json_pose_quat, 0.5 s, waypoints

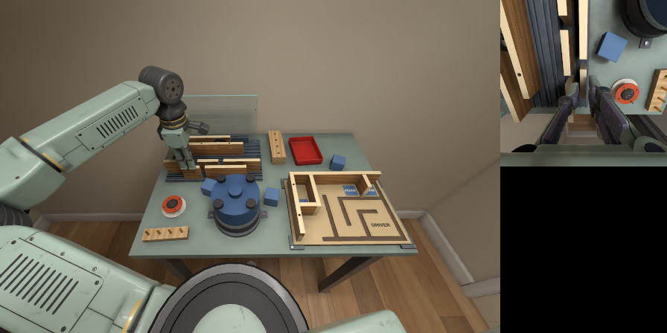R 684 70 92, 0 0 -100, -98 22 0, 17. Base. Head -14 49. Camera 232 -19 543, 64 -16 -75, -24 -97 0
{"arm": {"position": [0.684, 0.070, 0.092], "rotation": [0.001, 0.624, -0.782, -0.001], "gripper": 0.017}, "base": [0.000, 0.000, 0.000], "head": [-0.240, 0.850]}

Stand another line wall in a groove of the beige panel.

{"arm": {"position": [0.684, 0.070, 0.062]}, "head": [-0.228, 0.853]}
